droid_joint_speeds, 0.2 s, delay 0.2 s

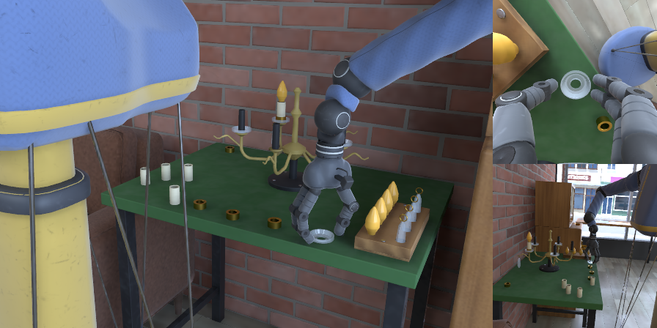R joints 79 60 -125 129 -56 -31 9, 415 -333 26, -1 0 -100, -80 61 1, 62, tips 0 -43 177, 15 42 178, -15 42 178. Torso joints 837. Base. Camera -544 -728 520, 80 51 -32, 54 -84 2

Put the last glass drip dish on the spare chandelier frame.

[0.00, 0.00, 0.00, 0.00, 0.00, 0.00, 0.00, 0.69, 0.000, 0.014, 0.000, 0.000, -0.014, 0.000, 0.000, -0.014, 0.000, 0.000, 0.000, 0.000, 0.00]
